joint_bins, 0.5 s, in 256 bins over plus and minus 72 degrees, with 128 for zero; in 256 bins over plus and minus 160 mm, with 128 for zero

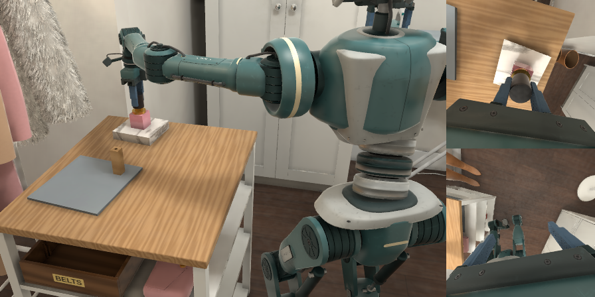R joints 145 54 -113 114 -53 98 -123, 347 -230 352, 0 0 -100, 0 -100 0, 110. L joints 87 54 -87 47 -91 89 -126, 541 530 124, 0 0 -100, 89 -46 0, 37. Torso joints 352. Base. Camera -842 573 700, 85 -21 -49, -24 -97 0

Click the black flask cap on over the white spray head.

128 128 128 128 128 128 128 255 131 129 128 130 127 131 129 62 128 128 128 128
